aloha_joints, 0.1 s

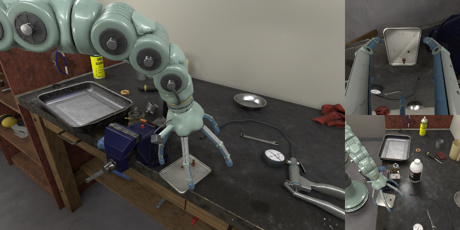R joints 52 28 12 2 12 23 -79, 350 -658 55, 29 -21 -93, 96 3 29, 182, tips 0 -100 191, 95 -31 191, 59 81 192, -59 81 192, -95 -31 192. Torso joints 232. Camera -115 -677 456, 84 16 -51, 21 -98 3
[0.908, 0.492, 0.210, 0.043, 0.208, 0.403, -1.380, 1.00, 0.000, -0.100, 0.191, 0.095, -0.031, 0.191, 0.059, 0.081, 0.192, -0.059, 0.081, 0.192, -0.095, -0.031, 0.192, 0.232]

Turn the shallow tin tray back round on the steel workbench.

[0.908, 0.492, 0.211, 0.046, 0.208, 0.399, -1.383, 1.00, 0.000, -0.100, 0.192, 0.096, -0.032, 0.191, 0.059, 0.082, 0.192, -0.059, 0.081, 0.192, -0.096, -0.031, 0.191, 0.232]
